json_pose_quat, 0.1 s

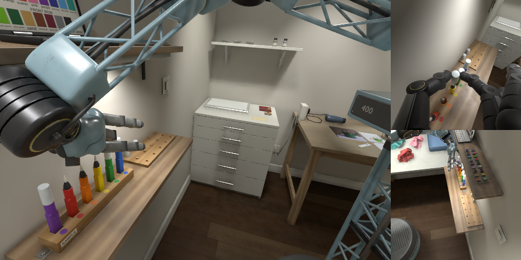R 889 -1 195, 18 -81 -56, -97 -25 5, 16, tips 0 -22 176, 30 116 165, 0 18 178, -30 115 164. Base. Camera 644 451 443, -3 -91 -41, -100 0 7
{"arm": {"position": [0.889, -0.001, 0.195], "rotation": [0.307, 0.705, -0.531, 0.356], "gripper": 0.016, "thumb": [0.000, -0.022, 0.176], "index": [0.030, 0.116, 0.165], "middle": [0.000, 0.018, 0.178], "ring": [-0.030, 0.115, 0.164]}, "base": [0.000, 0.000, 0.000]}

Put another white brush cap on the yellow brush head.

{"arm": {"position": [0.889, 0.002, 0.195], "rotation": [0.303, 0.704, -0.533, 0.358], "gripper": 0.001, "thumb": [0.000, -0.020, 0.175], "index": [0.030, 0.116, 0.164], "middle": [0.000, 0.015, 0.177], "ring": [-0.030, 0.115, 0.165]}}
